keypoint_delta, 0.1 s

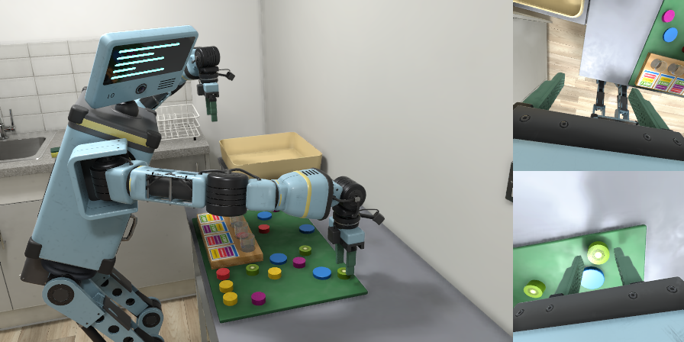R 209 671 1048, 0 100 0, 29 0 -96, 48. L -180 390 1637, 0 100 0, 25 0 -97, 100. Base. Camera 717, -1 35 94, 100 4 0

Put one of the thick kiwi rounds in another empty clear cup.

R500507500 L500500500 B500500500
